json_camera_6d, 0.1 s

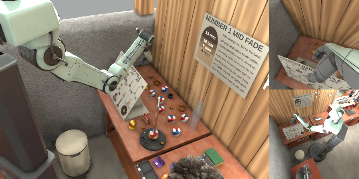R 8 -188 1436, -63 42 65, 76 17 63, 60, tips 20 17 149, 31 96 150, 8 95 150, -13 48 80. Base. Camera 1836, 5 -77 -64
{"arm": {"position": [0.008, -0.188, 1.436], "rotation": [-0.154, -0.892, 0.426, 0.759, 0.169, 0.629], "gripper": 0.060, "thumb": [0.020, 0.017, 0.149], "index": [0.031, 0.096, 0.150], "middle": [0.008, 0.095, 0.150], "ring": [-0.013, 0.048, 0.080]}, "base": [0.000, 0.000, 0.000]}

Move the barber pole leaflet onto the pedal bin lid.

{"arm": {"position": [0.012, -0.184, 1.441], "rotation": [-0.113, -0.907, 0.405, 0.766, 0.181, 0.617], "gripper": 0.060, "thumb": [0.019, 0.017, 0.148], "index": [0.031, 0.096, 0.149], "middle": [0.008, 0.095, 0.150], "ring": [-0.013, 0.048, 0.080]}, "base": [0.000, 0.000, 0.000]}
